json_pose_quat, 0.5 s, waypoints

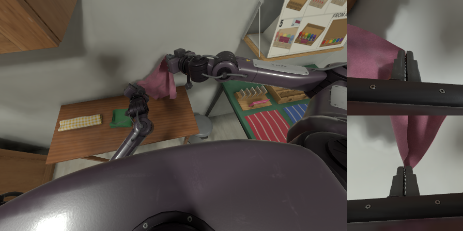R 586 -91 1106, 87 33 -36, -35 94 1, 2. L 572 101 975, 94 10 -33, 20 61 77, 2. Base. Head -12 63. Camera 117 -14 1458, 44 -9 -89, -20 -98 0
{"right": {"position": [0.586, -0.091, 1.106], "rotation": [0.556, -0.146, 0.812, 0.105], "gripper": 0.002}, "left": {"position": [0.572, 0.101, 0.975], "rotation": [0.500, 0.330, 0.745, 0.292], "gripper": 0.002}, "base": [0.000, 0.000, 0.000], "head": [-0.201, 1.100]}

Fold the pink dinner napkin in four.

{"right": {"position": [0.609, -0.110, 1.086], "rotation": [0.563, -0.160, 0.802, 0.117], "gripper": 0.003}, "left": {"position": [0.600, 0.114, 1.008], "rotation": [0.472, 0.441, 0.677, 0.353], "gripper": 0.003}}
